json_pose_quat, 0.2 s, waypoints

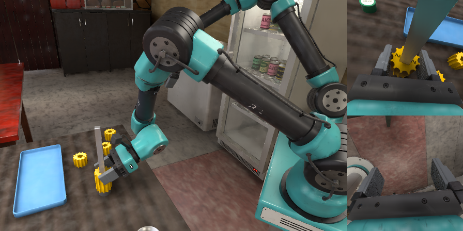R 661 -80 255, 37 10 -93, 80 -55 26, 94. L 607 386 83, 51 77 -40, 83 -55 0, 49. Camera 156 800 602, 40 -79 -46, -88 -48 5
{"right": {"position": [0.661, -0.080, 0.255], "rotation": [0.046, 0.860, 0.473, 0.188], "gripper": 0.094}, "left": {"position": [0.607, 0.386, 0.083], "rotation": [0.261, -0.736, -0.395, -0.484], "gripper": 0.049}}

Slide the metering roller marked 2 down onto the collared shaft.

{"left": {"position": [0.607, 0.387, 0.082], "rotation": [0.263, -0.735, -0.393, -0.486], "gripper": 0.066}}
